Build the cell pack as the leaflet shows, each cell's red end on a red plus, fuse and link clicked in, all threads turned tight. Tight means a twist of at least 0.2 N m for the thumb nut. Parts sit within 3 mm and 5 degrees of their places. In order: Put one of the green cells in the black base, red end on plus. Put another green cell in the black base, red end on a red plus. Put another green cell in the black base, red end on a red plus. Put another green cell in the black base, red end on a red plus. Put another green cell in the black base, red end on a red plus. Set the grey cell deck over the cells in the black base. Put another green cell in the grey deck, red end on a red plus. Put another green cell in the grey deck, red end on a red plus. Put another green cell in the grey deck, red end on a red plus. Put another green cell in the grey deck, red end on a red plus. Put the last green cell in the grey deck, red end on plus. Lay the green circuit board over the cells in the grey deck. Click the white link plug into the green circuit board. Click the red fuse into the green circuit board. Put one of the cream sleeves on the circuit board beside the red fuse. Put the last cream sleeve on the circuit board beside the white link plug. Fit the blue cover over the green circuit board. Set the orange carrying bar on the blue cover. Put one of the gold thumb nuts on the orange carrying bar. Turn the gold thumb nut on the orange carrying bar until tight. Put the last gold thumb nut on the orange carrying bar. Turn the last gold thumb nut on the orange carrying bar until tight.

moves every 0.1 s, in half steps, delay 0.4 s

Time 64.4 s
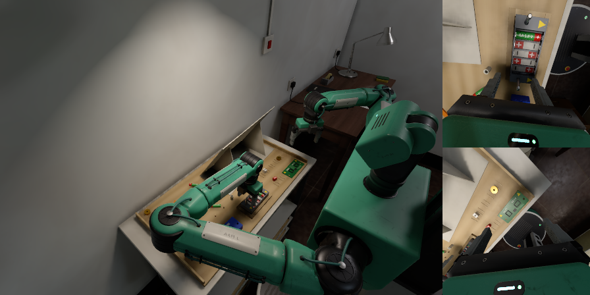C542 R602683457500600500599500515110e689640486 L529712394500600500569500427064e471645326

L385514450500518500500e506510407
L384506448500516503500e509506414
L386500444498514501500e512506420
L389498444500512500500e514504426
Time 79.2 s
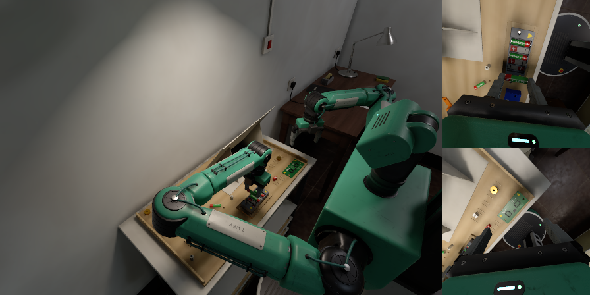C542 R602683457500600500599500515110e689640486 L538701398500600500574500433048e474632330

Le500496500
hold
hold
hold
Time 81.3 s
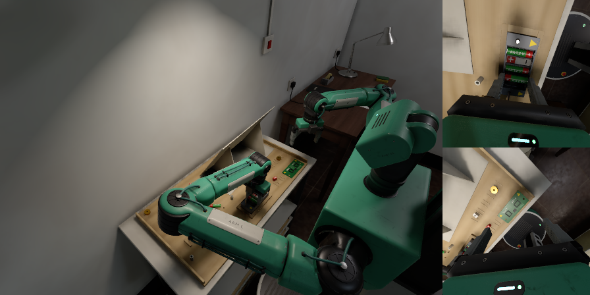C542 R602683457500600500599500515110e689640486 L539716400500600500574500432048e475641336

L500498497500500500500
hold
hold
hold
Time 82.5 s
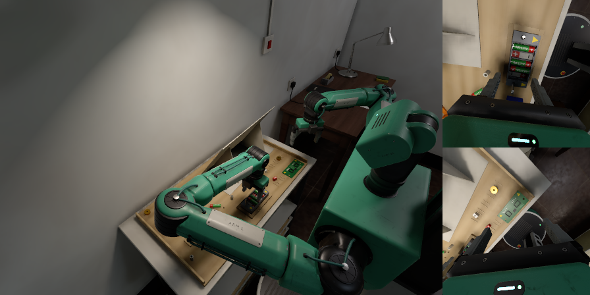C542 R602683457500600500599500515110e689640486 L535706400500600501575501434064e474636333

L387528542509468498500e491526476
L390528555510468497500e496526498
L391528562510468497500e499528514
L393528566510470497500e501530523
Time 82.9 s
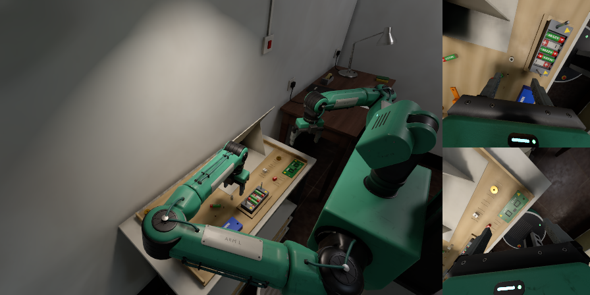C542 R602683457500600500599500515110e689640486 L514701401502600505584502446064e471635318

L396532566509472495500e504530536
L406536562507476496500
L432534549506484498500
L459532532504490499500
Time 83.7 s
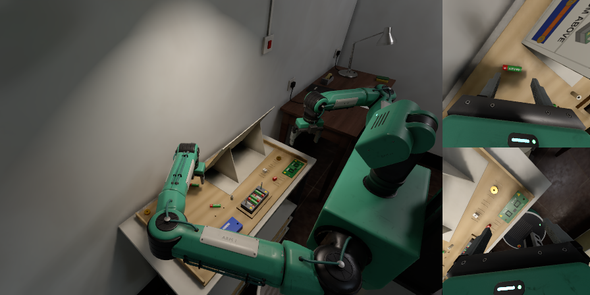C542 R601683457500600500599500515110e690640486 L473715425504599516598499482064e470647323

hold
hold
L501512502501498502500
L503526503
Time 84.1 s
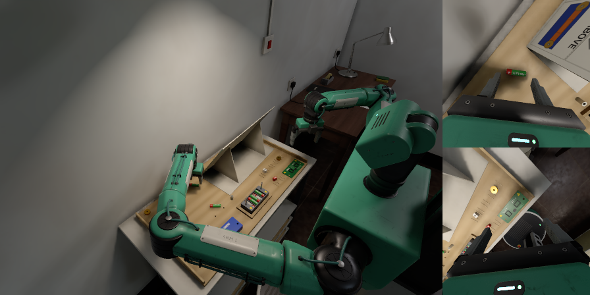C542 R602683457500600500599500515110e690640486 L472716427503598517599500483064e471649325

L503534503500498500500
L500532503500496500500
L501518502
hold
hold
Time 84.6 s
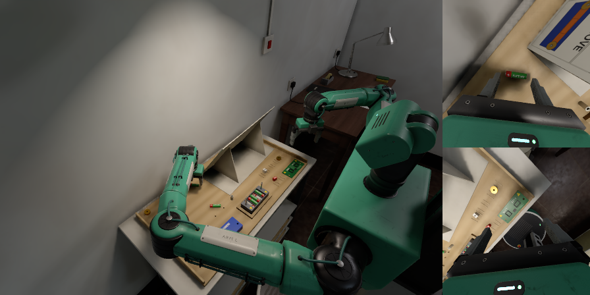C542 R602683457500600500599500515110e690640486 L472720428502598517599500484064e471650326

hold
L500498497500500500480
hold
hold
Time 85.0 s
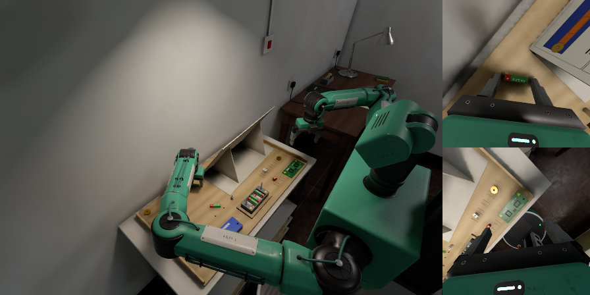C542 R602683457500600500599500515110e690640486 L472724428502598517599501486064e471653327

hold
hold
L500498497500500500495
hold
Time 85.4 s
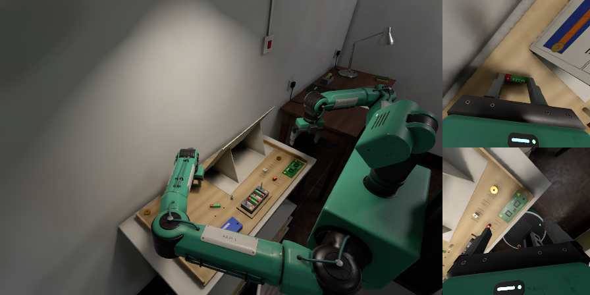C542 R602683457500600500599500515110e690640486 L472724428502598517599501486049e471653327

hold
L501478492500502500500
L502454480500506500500e496472483
L510426465498510501500
L523408452497514503500
L545410444494518502500
L565422438493520504500e499452464
L588444437493522504500e500458466
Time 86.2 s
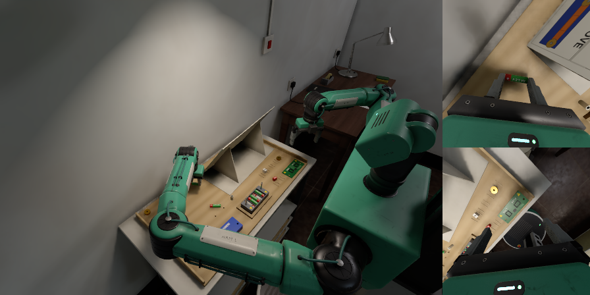C542 R602683457500600500599500515110e690640486 L472719427502599517599501484048e471650325

L603466440493524504500e502472480
L611482446491526502500e503480497
L617494452491526502500e505484512
L621502461491526502500e506486526
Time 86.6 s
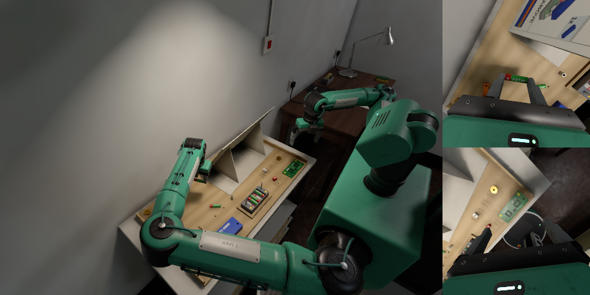C542 R602683457500600500599500515110e690640486 L483700414501599513595503470048e469640316

L623508473493526501500e510492546
L624518490493524501500e516498572
L623526507493522501500e523502593
L612536519494518499500e529512601
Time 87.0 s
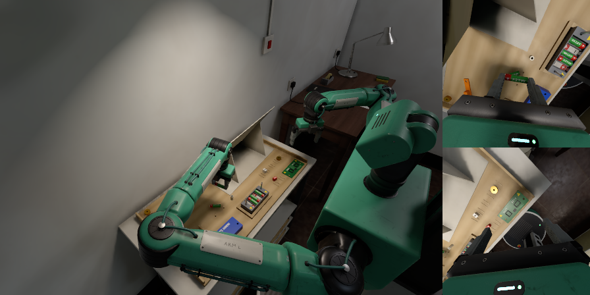C542 R602683457500600500599500515110e690640486 L506697403500600508588503453048e470634313

L599542522496516501500e533516595
L571544516497512500500
L539538509
L517524502
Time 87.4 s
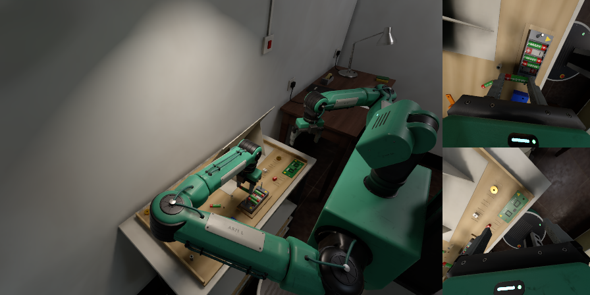C542 R602683457500600500599500515110e690640486 L532701403500600502579501438048e473633328

hold
hold
hold
hold
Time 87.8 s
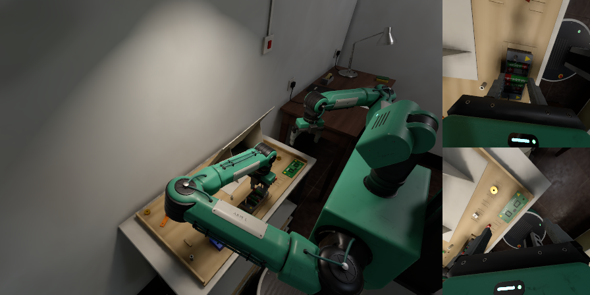C542 R602683457500600500599500515110e689640486 L545710406500600500574500433048e479637343

L499508498
L499520498
L500526497500502500500
L500522497
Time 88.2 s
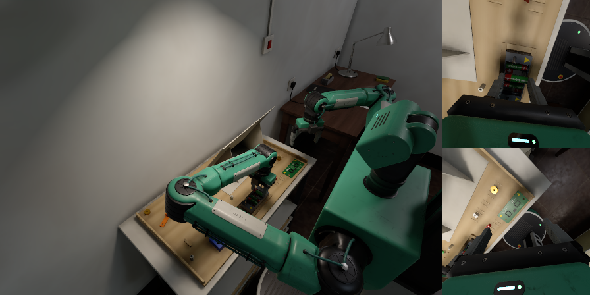C542 R602683457500600500599500515110e689640486 L545711406500600500574500433048e479638344

L500514497
hold
hold
hold
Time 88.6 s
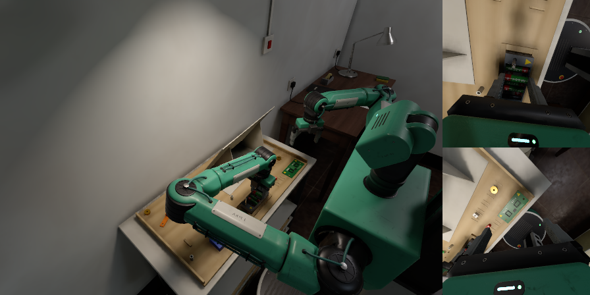C542 R602683457500600500599500515110e689640486 L545715406500600500574500433048e479640344

L500498497500500500510
L500498497500500500509
hold
hold
hold
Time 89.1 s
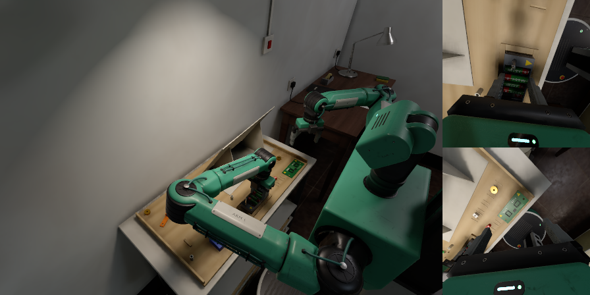C542 R602683457500600500599500515110e689640486 L545716406500600500574500432048e479641344

hold
L497478497500514500500
L495456497500530500500
L484440493500552500500
L471438490500568500500e489472468
L456448487500578500500e485478457
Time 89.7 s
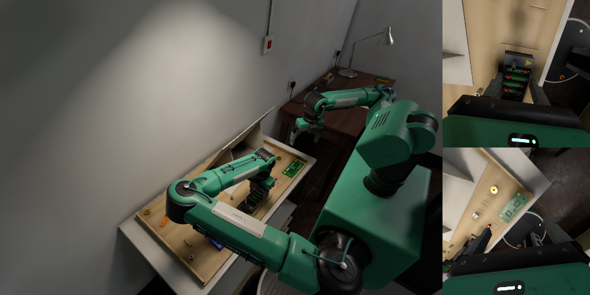C542 R602683457500600500599500515110e689640486 L545716406500600500573500432057e479641344

L449462485500582500500e483494454
L442478483500584500500e482508453
L440486485500584500500e482510453
L440492485498584501500e483510454
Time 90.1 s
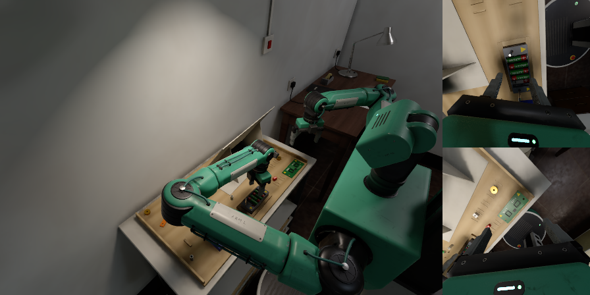C542 R602683457500600500599500515110e689640486 L541704405500600500540500408057e477636340

L440492485500584500500e486512455
L442490486500584500500e487510456
L442486486501584502500e490508459
L439484486501584502500e491508461
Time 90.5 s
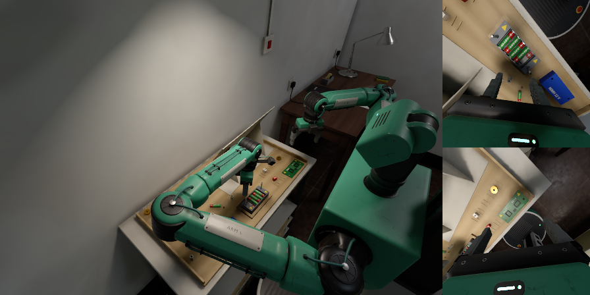C542 R602683457500600500599500515110e689640486 L528700402501600500479500402057e473636329

L436486486498584501500e491508461
L433498485498582501500e493514467
L433510488500578500500e493520467
L446522488500562500500
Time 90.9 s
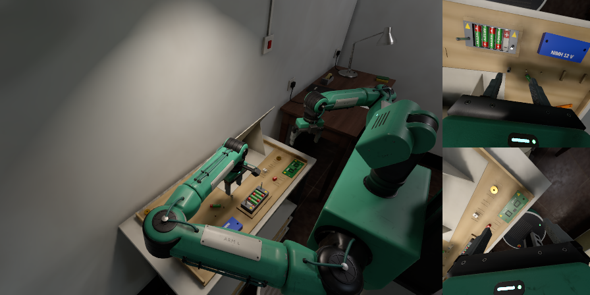C542 R602683457500600500599500515110e690640486 L515697400500600500426501432057e471638320

L461524491500544500500
L482516494500524500500
L495506497
hold
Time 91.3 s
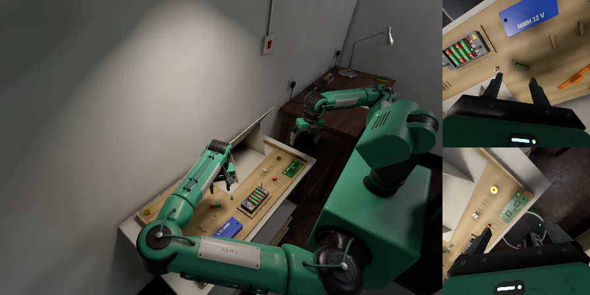C542 R602683457500600500599500515110e690640486 L501698398501600500401501484057e469640312

hold
hold
hold
L502500499
L502506499
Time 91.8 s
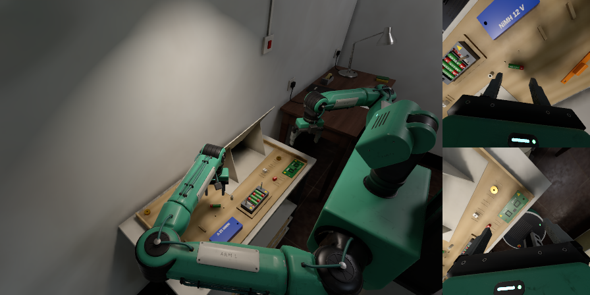C542 R602683457500600500599500515110e690640486 L498701397501600500400501499057e468643309

L500510497
L500510497
L500510497
L500510497
L500510497
L500510497
